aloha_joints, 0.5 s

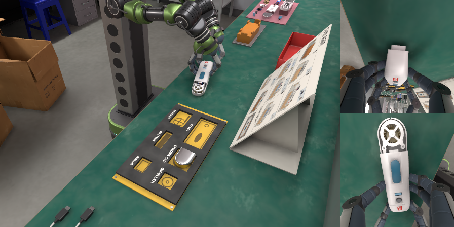R joints 15 -17 119 21 -67 156, 409 -260 42, -2 9 -100, -99 -15 0, 45, tips 0 -31 144, 12 31 146, -12 31 146. L joints -51 -2 97 -24 -49 -101, 399 -186 37, 7 -58 -81, 99 12 0, 40, tips 0 27 143, 12 -29 146, -12 -31 146. Torso joints 609. Base. Camera 676 -1121 603, -33 68 -66, 90 43 0
[-0.888, -0.034, 1.697, -0.422, -0.851, -1.759, 0.32, 0.000, 0.027, 0.143, 0.012, -0.029, 0.146, -0.012, -0.031, 0.146, 0.264, -0.289, 2.069, 0.360, -1.175, 2.726, 0.35, 0.000, -0.031, 0.144, 0.012, 0.031, 0.146, -0.012, 0.031, 0.146, 0.609, 0.000, 0.000, 0.000]

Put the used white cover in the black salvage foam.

[-0.888, -0.032, 1.672, -0.431, -0.841, -1.754, 0.20, 0.000, -0.015, 0.120, 0.012, 0.009, 0.130, -0.012, 0.009, 0.130, 0.268, -0.287, 2.099, 0.357, -1.207, 2.735, 0.24, 0.000, 0.011, 0.123, 0.012, -0.004, 0.133, -0.012, -0.005, 0.133, 0.608, 0.000, 0.000, 0.000]
